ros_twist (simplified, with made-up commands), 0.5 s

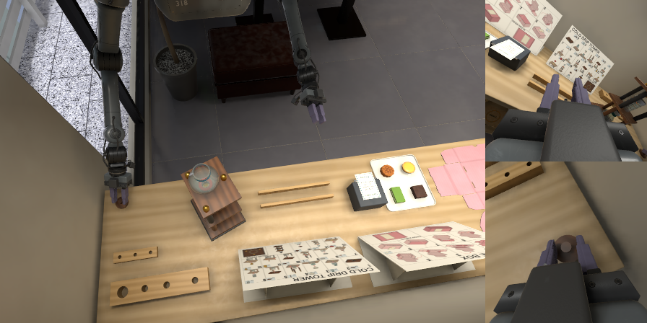R 480 -468 35, 68 -18 -71, -26 -97 0, 36. L 341 383 251, 99 2 -13, 7 -89 45, 26. Base. Camera 903 -9 1164, -42 7 -90, 15 99 0

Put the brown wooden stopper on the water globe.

right_twist: {linear: {x: 0.000, y: 0.000, z: 0.000}, angular: {x: 0.00, y: 0.00, z: 0.00}}
right_gripper: {position: 0.000}
left_twist: {linear: {x: 0.000, y: 0.000, z: 0.000}, angular: {x: 0.00, y: 0.00, z: 0.00}}
left_gripper: {position: 0.026}
cmd_vel: {linear: {x: 0.000, y: 0.000}, angular: {z: 0.000}}
